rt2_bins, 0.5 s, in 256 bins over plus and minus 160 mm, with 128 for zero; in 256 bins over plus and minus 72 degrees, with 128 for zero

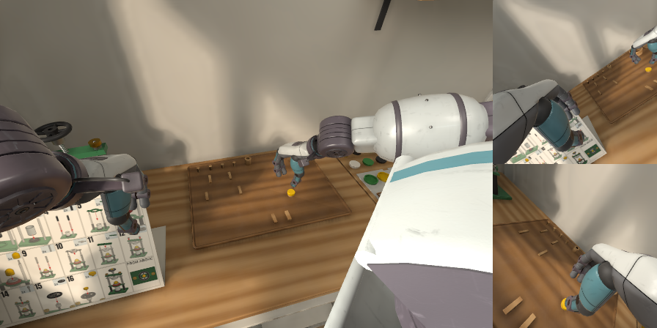R 400 -575 105, 0 0 -100, 94 -34 0, 42, tips 21 26 154, 34 89 155, 10 89 155. L 498 -133 295, 0 0 -100, -76 65 0, 36, tips 22 -30 153, 33 -86 155, 9 -86 154. Base. Head -52 42. Camera 181 -66 638, 46 -59 -66, -79 -62 0

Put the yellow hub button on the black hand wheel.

0 116 120 94 128 128 128 164 128 128 128 128 128 128 128 128 128 128 128 128 128 128 128 179 128 128 128 128 128 128 128 128 128 128 128 128 128 128
